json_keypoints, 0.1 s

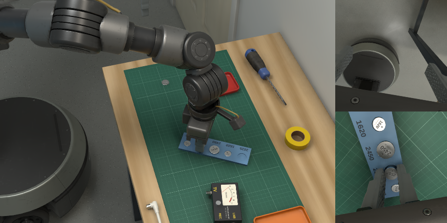R 548 -599 24, 0 0 -100, -54 -84 0, 19. L 521 -83 65, 0 0 -100, 0 -100 0, 110. Camera 286 -1301 1054, 16 61 -77, 96 -26 -1
{"right": {"points": [547.8, -599.6, 143.5, 558.1, -583.0, 23.5, 537.0, -615.7, 23.5]}, "left": {"points": [521.0, -83.2, 184.9, 521.0, -148.0, 64.8, 520.8, -18.0, 65.0]}}

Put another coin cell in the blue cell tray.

{"right": {"points": [547.8, -599.9, 140.2, 557.6, -584.2, 20.2, 537.8, -615.0, 20.1]}, "left": {"points": [521.0, -83.2, 184.8, 520.9, -148.1, 64.8, 520.8, -18.1, 64.9]}}
